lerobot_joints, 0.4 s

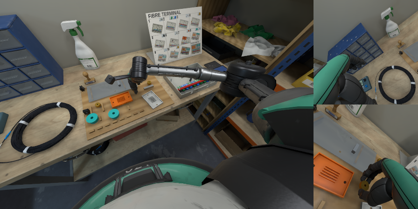R joints 68 35 -79 109 36 -78 68, 493 -34 950, -1 0 -100, 99 10 -1, 17, tips 15 31 124, 23 63 125, 6 63 125, -10 41 57, -22 41 51. L joints 95 86 -42 117 89 -105 37, 361 378 1301, 0 -1 -100, -99 -16 0, 96, tips 15 12 123, 21 -106 124, 4 -106 125, -13 -107 122, -28 -104 102. Torso joints 318. Base. Head -18 52. Camera 95 -22 1364, 54 -19 -82, -30 -95 2
{"right_j1.pos": 68.3, "right_j2.pos": 34.5, "right_j3.pos": -78.8, "right_j4.pos": 108.7, "right_j5.pos": 36.1, "right_j6.pos": -78.2, "right_j7.pos": 68.2, "right_grip.pos": 18, "right_thumb_x.pos": 15.3, "right_thumb_y.pos": 30.8, "right_thumb_z.pos": 123.9, "right_index_x.pos": 23.4, "right_index_y.pos": 62.8, "right_index_z.pos": 124.6, "right_middle_x.pos": 5.9, "right_middle_y.pos": 63.4, "right_middle_z.pos": 125.2, "right_ring_x.pos": -9.6, "right_ring_y.pos": 41.0, "right_ring_z.pos": 57.0, "right_little_x.pos": -21.6, "right_little_y.pos": 40.7, "right_little_z.pos": 51.5, "left_j1.pos": 94.5, "left_j2.pos": 86.1, "left_j3.pos": -41.8, "left_j4.pos": 116.6, "left_j5.pos": 89.0, "left_j6.pos": -105.2, "left_j7.pos": 36.6, "left_grip.pos": 100, "left_thumb_x.pos": 15.1, "left_thumb_y.pos": 12.0, "left_thumb_z.pos": 123.1, "left_index_x.pos": 21.1, "left_index_y.pos": -105.7, "left_index_z.pos": 124.2, "left_middle_x.pos": 4.0, "left_middle_y.pos": -106.2, "left_middle_z.pos": 125.3, "left_ring_x.pos": -12.5, "left_ring_y.pos": -106.9, "left_ring_z.pos": 121.5, "left_little_x.pos": -28.1, "left_little_y.pos": -104.4, "left_little_z.pos": 102.2, "t1.pos": 318.4, "forward.pos": 0.0, "left.pos": 0.0, "turn_left.pos": 0.0, "pan.pos": -17.6, "tilt.pos": 51.9}

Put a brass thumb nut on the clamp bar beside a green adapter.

{"right_j1.pos": 67.6, "right_j2.pos": 43.6, "right_j3.pos": -77.2, "right_j4.pos": 116.5, "right_j5.pos": 35.2, "right_j6.pos": -87.0, "right_j7.pos": 80.2, "right_grip.pos": 2, "right_thumb_x.pos": 16.3, "right_thumb_y.pos": 45.8, "right_thumb_z.pos": 119.3, "right_index_x.pos": 22.6, "right_index_y.pos": 57.4, "right_index_z.pos": 123.5, "right_middle_x.pos": 5.9, "right_middle_y.pos": 54.0, "right_middle_z.pos": 121.4, "right_ring_x.pos": -10.7, "right_ring_y.pos": 43.0, "right_ring_z.pos": 55.6, "right_little_x.pos": -21.3, "right_little_y.pos": 40.7, "right_little_z.pos": 51.4, "left_j1.pos": 94.3, "left_j2.pos": 86.3, "left_j3.pos": -41.9, "left_j4.pos": 116.7, "left_j5.pos": 89.0, "left_j6.pos": -104.9, "left_j7.pos": 36.6, "left_grip.pos": 100, "left_thumb_x.pos": 15.1, "left_thumb_y.pos": 12.0, "left_thumb_z.pos": 123.1, "left_index_x.pos": 21.1, "left_index_y.pos": -105.7, "left_index_z.pos": 124.2, "left_middle_x.pos": 4.0, "left_middle_y.pos": -106.2, "left_middle_z.pos": 125.3, "left_ring_x.pos": -12.5, "left_ring_y.pos": -106.9, "left_ring_z.pos": 121.5, "left_little_x.pos": -28.1, "left_little_y.pos": -104.4, "left_little_z.pos": 102.2, "t1.pos": 319.3, "forward.pos": -0.1, "left.pos": 0.0, "turn_left.pos": 0.0, "pan.pos": -17.6, "tilt.pos": 51.9}
